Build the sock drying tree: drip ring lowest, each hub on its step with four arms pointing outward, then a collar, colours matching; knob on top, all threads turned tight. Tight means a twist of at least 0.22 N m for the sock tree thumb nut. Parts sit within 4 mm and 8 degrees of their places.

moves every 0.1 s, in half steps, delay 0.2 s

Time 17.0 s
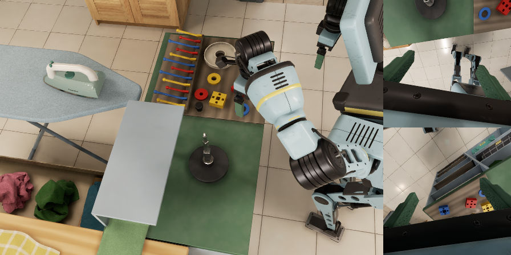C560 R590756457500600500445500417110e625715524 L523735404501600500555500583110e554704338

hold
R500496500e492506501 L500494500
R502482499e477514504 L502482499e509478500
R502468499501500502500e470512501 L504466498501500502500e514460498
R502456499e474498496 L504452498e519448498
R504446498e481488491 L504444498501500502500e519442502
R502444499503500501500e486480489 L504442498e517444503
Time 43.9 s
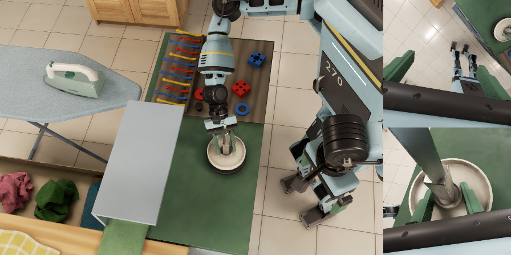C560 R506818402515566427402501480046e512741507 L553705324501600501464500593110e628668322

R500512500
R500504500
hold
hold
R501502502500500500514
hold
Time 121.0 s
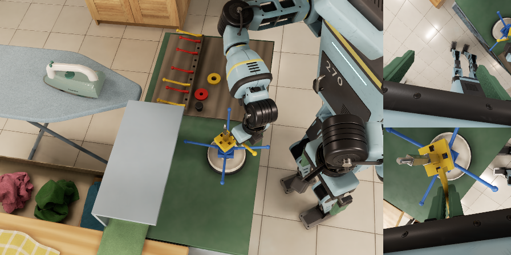C560 R516785393475596507582518555007e516717465 L553705324501600501464500593110e628668322

R489514513
R496506507500500500500
hold
hold
R499506498
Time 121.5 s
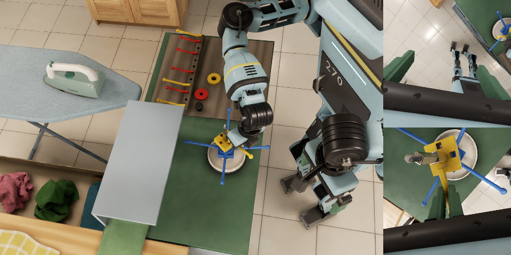C560 R513787393474596506581518556007e515719465 L553705324501600501464500593110e628668322

R498512499498500501500
R498516499
R498514501
R500510500
hold
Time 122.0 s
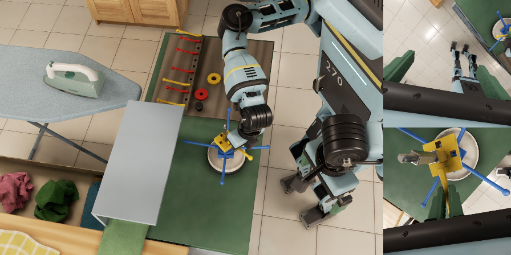C560 R513790392474596505581519556007e515721465 L553705324501600501464500593110e628668322

hold
hold
R499508498e501496498
R501516498
R501518498
R501516498498500501500
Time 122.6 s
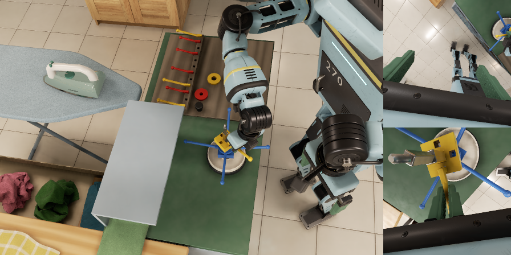C560 R513792392474596505581519556007e515721464 L553705324501600501464500593110e628668322

hold
hold
hold
R499502498500500500515
R499500498
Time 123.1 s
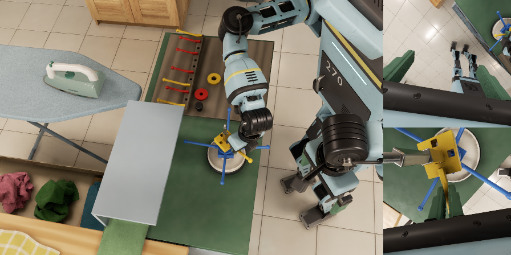C560 R513794392473596505581520555007e516722463 L553705324501600501464500593110e628668322

hold
hold
hold
hold
hold
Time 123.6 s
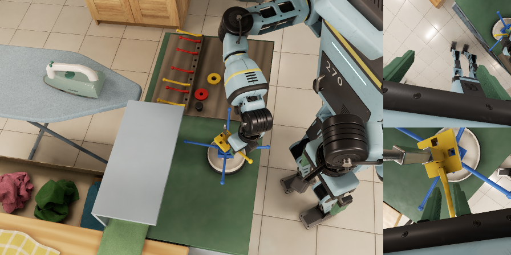C560 R513794392473596505581520555022e516722463 L553705324501600501464500593110e628668322

hold
R506480500
R513458501
R512434499501508498500
R508418500503520495496
R503400503504532493500e515448494
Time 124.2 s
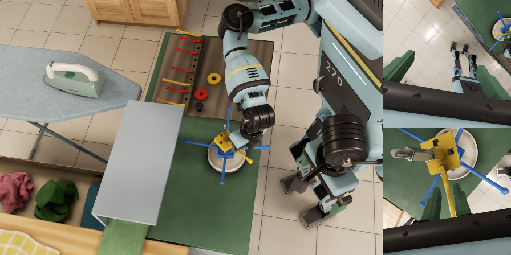C560 R514788392473596506581520555022e516720464 L553705324501600501464500593110e628668322

R495394514506542490500e516446498
R474418540505550488500e502464522
R449460570505554486500e487490549
R433500587502560485500e477512567
R432526591500564485500e476524571
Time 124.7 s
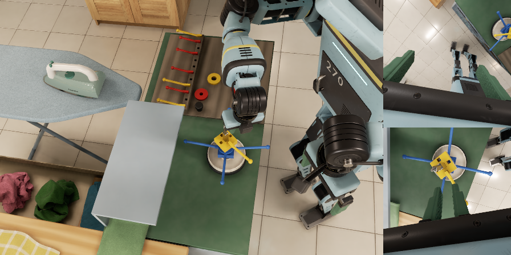C560 R510763401488598518598509517018e517708468 L553705324501600501464499593110e628668322

R435546588500566484500e476536571
R436550582497568482500e480540570
R437554580495570483500e486544570
R436556578492572486500e491542571
R436558576490570486500e494542570
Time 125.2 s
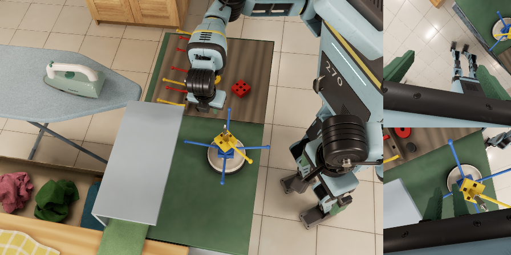C560 R491774424515598515589493454018e511718488 L553705324501600501464500593110e628668322

R436560576488568487500e498546567
R433556572487568489500e503542563
R431554573487566491500e508538558
R431560575488560493500e508542550
R430560571487556497500e508540543
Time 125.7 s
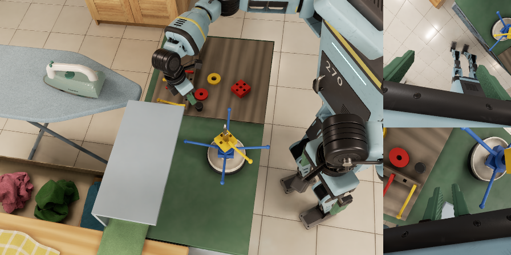C560 R475788442529595491546478414018e511727503 L553705324501600501464500593110e628668322

R433558566487550499500e509538531
R442558560489544499500e507538519
R458558543492534500500e505536509
R473560524494524502500e503534503
R487550506496514501500
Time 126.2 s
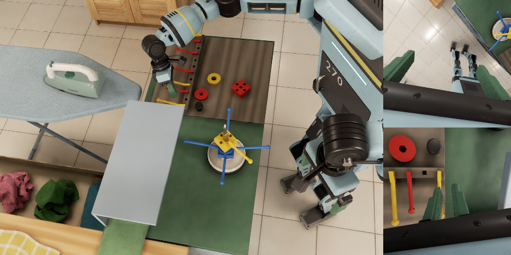C560 R457806460521592466498466406018e513740512 L553705324501600501464500593110e628668322

R499542496498508501500
R503522495
hold
R500500500
hold
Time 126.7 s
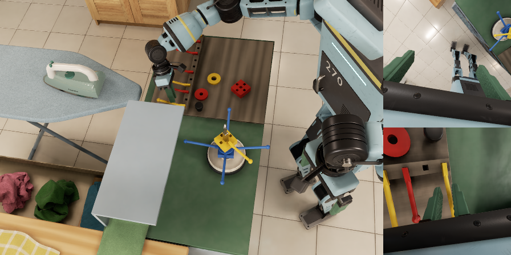C560 R455815461518591463491464407018e513745512 L553705324501600501464500593110e628668322

R501504498
R504518493
R505532488
R506534486
R505526486
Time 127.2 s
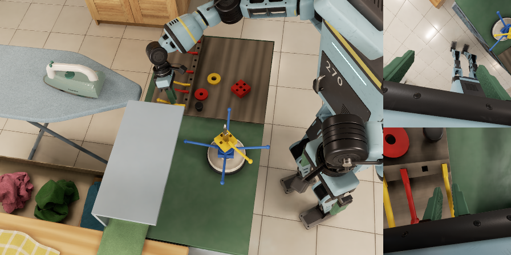C560 R456818460518591463491464407018e513746511 L553705324501600501464500593110e628668322

R502516493
hold
hold
R500500500500500500482
hold
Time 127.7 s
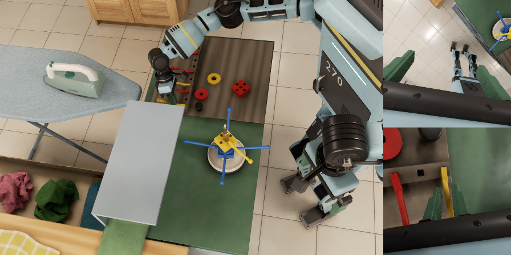C560 R457822458518591463491464407018e514749509 L553705324501600501464500593110e628668322

hold
hold
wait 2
R500488500
R500476500
R500464500
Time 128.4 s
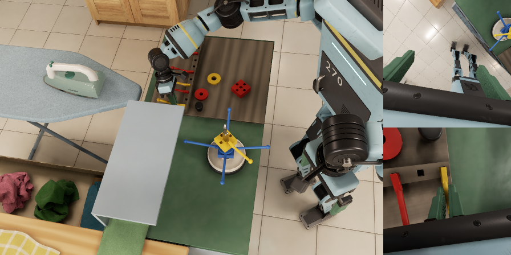C560 R457822458518591463491464407007e514749509 L553705324501600501464500593110e628668322

R502458501
R502446499500498500500e500466515
R505434496500494500500
R518422489500486500500
R533416478500480500500
